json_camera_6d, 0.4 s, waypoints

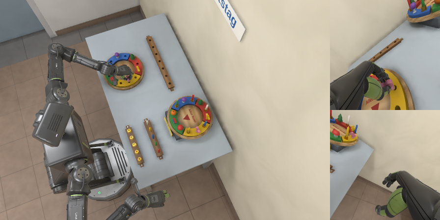R -37 456 1407, 4 35 94, 97 -23 4, 60, tips 15 9 125, 24 84 126, 6 84 125, -10 40 66, -21 39 60. L -252 -215 1815, 4 33 94, -91 41 -10, 7, tips 15 -34 124, 24 -56 125, 6 -57 125, -10 -43 56, -22 -42 51. Base. Camera 1712, 1 -36 -93
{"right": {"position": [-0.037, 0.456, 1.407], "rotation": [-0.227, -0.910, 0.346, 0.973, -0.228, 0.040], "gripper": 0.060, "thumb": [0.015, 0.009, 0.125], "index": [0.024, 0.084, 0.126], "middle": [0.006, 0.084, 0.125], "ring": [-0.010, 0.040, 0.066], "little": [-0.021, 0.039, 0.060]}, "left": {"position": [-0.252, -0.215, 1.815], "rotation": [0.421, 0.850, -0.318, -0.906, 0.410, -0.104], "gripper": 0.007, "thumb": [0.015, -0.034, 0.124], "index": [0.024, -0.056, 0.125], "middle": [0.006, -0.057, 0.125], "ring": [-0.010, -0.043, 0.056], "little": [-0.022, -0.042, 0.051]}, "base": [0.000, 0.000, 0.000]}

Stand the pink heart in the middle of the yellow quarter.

{"right": {"position": [-0.037, 0.456, 1.407], "rotation": [-0.227, -0.910, 0.347, 0.973, -0.228, 0.040], "gripper": 0.060, "thumb": [0.015, 0.009, 0.125], "index": [0.024, 0.085, 0.126], "middle": [0.006, 0.085, 0.125], "ring": [-0.010, 0.040, 0.065], "little": [-0.021, 0.039, 0.060]}, "left": {"position": [-0.249, -0.214, 1.820], "rotation": [0.468, 0.823, -0.322, -0.883, 0.447, -0.142], "gripper": 0.000, "thumb": [0.017, -0.049, 0.119], "index": [0.022, -0.049, 0.123], "middle": [0.005, -0.051, 0.122], "ring": [-0.011, -0.043, 0.056], "little": [-0.021, -0.041, 0.051]}, "base": [0.000, 0.000, 0.000]}
